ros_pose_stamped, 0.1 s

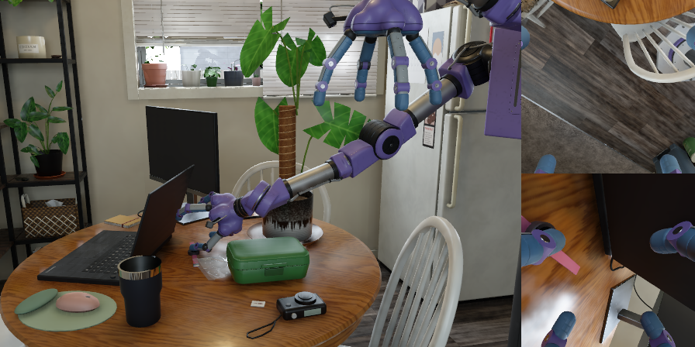R 776 -690 833, 36 -82 -45, -47 -57 67, 120, tips 0 -71 179, 69 0 179, 0 69 179, -69 0 179. L 723 -45 1252, 0 -1 -100, -50 -86 0, 195, tips 0 110 179, 110 0 179, 0 -110 179, -110 0 179. Camera 1389 515 1299, -56 -80 -22, -81 58 -1
right_pose: {position: {x: 0.7760, y: -0.6899, z: 0.8330}, orientation: {x: 0.841, y: -0.132, z: 0.281, w: 0.444}}
right_gripper: {position: 0.1204}
right_thumb: {thumb_x: 0.0000, thumb_y: -0.0707, thumb_z: 0.1792}
right_index: {index_x: 0.0694, index_y: -0.0001, index_z: 0.1787}
right_middle: {middle_x: 0.0001, middle_y: 0.0693, middle_z: 0.1787}
right_ring: {ring_x: -0.0693, ring_y: -0.0001, ring_z: 0.1787}
left_pose: {position: {x: 0.7232, y: -0.0450, z: 1.2522}, orientation: {x: 0.966, y: -0.260, z: 0.003, w: 0.003}}
left_gripper: {position: 0.1954}
left_thumb: {thumb_x: 0.0000, thumb_y: 0.1098, thumb_z: 0.1788}
left_index: {index_x: 0.1099, index_y: 0.0000, index_z: 0.1788}
left_middle: {middle_x: 0.0000, middle_y: -0.1099, middle_z: 0.1788}
left_ring: {ring_x: -0.1099, ring_y: 0.0000, ring_z: 0.1788}

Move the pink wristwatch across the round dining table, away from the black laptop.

right_pose: {position: {x: 0.7735, y: -0.6921, z: 0.8310}, orientation: {x: 0.837, y: -0.131, z: 0.277, w: 0.453}}
right_gripper: {position: 0.1236}
right_thumb: {thumb_x: 0.0000, thumb_y: -0.0738, thumb_z: 0.1789}
right_index: {index_x: 0.0696, index_y: -0.0001, index_z: 0.1787}
right_middle: {middle_x: 0.0001, middle_y: 0.0696, middle_z: 0.1787}
right_ring: {ring_x: -0.0696, ring_y: -0.0001, ring_z: 0.1787}
left_pose: {position: {x: 0.7234, y: -0.0450, z: 1.2520}, orientation: {x: 0.966, y: -0.260, z: 0.003, w: 0.003}}
